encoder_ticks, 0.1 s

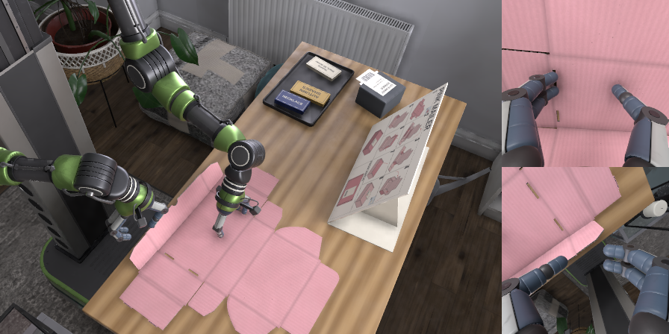R joints -19 -20 120 16 -70 136, 367 -117 908, 6 -18 -98, -52 -84 12, 47, tips 0 -33 130, 12 31 131, -12 31 131. L joints -10 12 71 40 -80 91, 517 72 819, 0 1 -100, -6 -100 -1, 79, tips 0 49 145, 12 -48 147, -12 -47 146. Torso joints 732. Base. Camera 850 -451 1900, -28 53 -80, 86 51 3
1828,1824,3409,2229,1251,3596,47,0,-33,130,12,31,131,-12,31,131,1932,2184,2857,2503,1135,3082,79,0,49,145,12,-48,147,-12,-47,146,732,0,0,2048

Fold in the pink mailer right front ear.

1860,1807,3406,2227,1310,3684,47,0,-32,130,12,32,131,-12,32,131,1927,2188,2824,2496,1157,3066,94,0,58,146,12,-47,147,-12,-58,147,731,0,0,2048
